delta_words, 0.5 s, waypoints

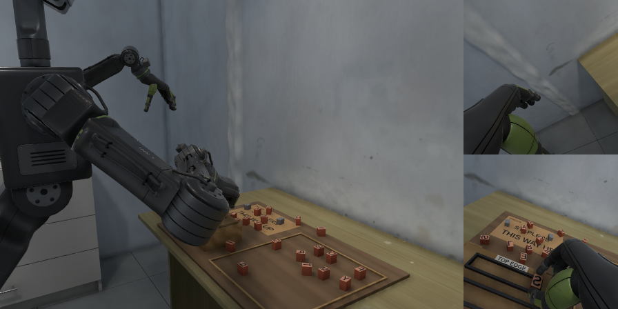R -38 363 983, -11 93 34, 87 -7 48, 13, tips 15 27 124, 15 65 126, 7 45 63, -10 42 56, -22 42 50. L -282 108 1430, -1 100 0, -81 -1 -59, 96, tips 15 12 123, 21 -106 124, 4 -106 125, -13 -107 122, -28 -104 102. Base. Camera 462, 0 20 98, 100 1 0

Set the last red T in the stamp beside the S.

R right 9 up 18 near 8 tipnear 1 cw 1 open 6t500496500i500506500m499499509r500498508l500498505 L right 0 B500500500
